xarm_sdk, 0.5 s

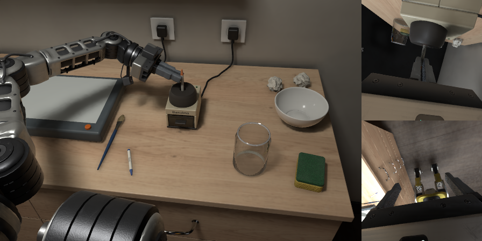R 341 7 304, 0 0 -100, 0 -100 0, 110. L 258 676 157, 93 -16 -34, 17 99 -1, 7. Camera 409 -80 705, -14 72 -68, 99 16 -4
right.set_servo_cartesian([341.5, 7.2, 303.7, -179.9, 0.0, -0.1])
right.set_gripper_position(850)
left.set_servo_cartesian([258.3, 676.3, 156.6, -179.0, 70.2, 171.2])
left.set_gripper_position(51)

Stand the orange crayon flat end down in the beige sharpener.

right.set_servo_cartesian([341.5, 7.0, 303.7, -179.9, 0.0, -0.1])
left.set_servo_cartesian([258.3, 675.9, 142.9, -179.1, 70.2, 171.0])
left.set_gripper_position(0)
